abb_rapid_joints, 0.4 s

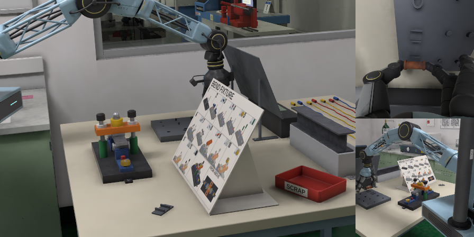R joints -16 60 13 59 -14 58 -80, 893 335 69, 7 1 -100, -32 95 -1, 48, tips 0 -37 176, 30 112 167, 0 34 178, -30 113 167. Torso joints 474. Base. Camera 1009 -1709 642, -13 95 -27, 99 12 -4
MoveAbsJ [-15.9,60.3,13.1,59.0,-14.2,58.2,-79.5], vmax, fine, tool0;
g_MoveTo 48.0;
Set_thumb [0.0,-37.1,176.0];
Set_index [30.3,112.2,166.8];
Set_middle [0.0,34.2,177.9];
Set_ring [-30.3,112.9,166.7];
Set_torso [474.3];
Set_base [0.0,0.0,0.0];

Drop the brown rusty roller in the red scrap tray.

MoveAbsJ [-13.7,52.1,16.1,62.7,-14.7,62.2,-87.0], vmax, fine, tool0;
g_MoveTo 33.4;
Set_thumb [0.0,-20.4,172.1];
Set_index [30.3,99.0,175.0];
Set_middle [0.0,9.3,170.9];
Set_ring [-30.3,100.7,174.0];
